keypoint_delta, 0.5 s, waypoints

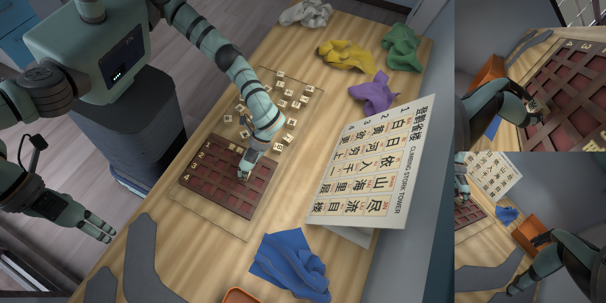R -265 497 124, 0 100 0, 87 0 -48, 81, tips 13 -10 103, 18 89 104, 3 90 105. L 51 761 345, 0 100 0, 48 0 88, 14, tips 13 -22 104, 13 -59 105, 6 -38 52. Base. Camera 1580, -1 87 48, 100 1 0

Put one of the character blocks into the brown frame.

R500500500500500499500500500t500500500i500500500m500500500 L503501504494499489506499512t502484496i503515496m500500500 B500500500
